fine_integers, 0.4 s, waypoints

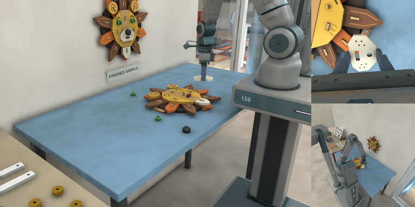R -6 -353 904, 0 0 -100, -85 -52 0, 57. Base. Camera 1110 276 1302, -71 -59 -39, -64 77 -1
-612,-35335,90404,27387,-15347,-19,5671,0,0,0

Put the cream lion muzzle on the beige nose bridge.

9183,-34648,90447,30776,-6310,71,4671,0,-2,-10
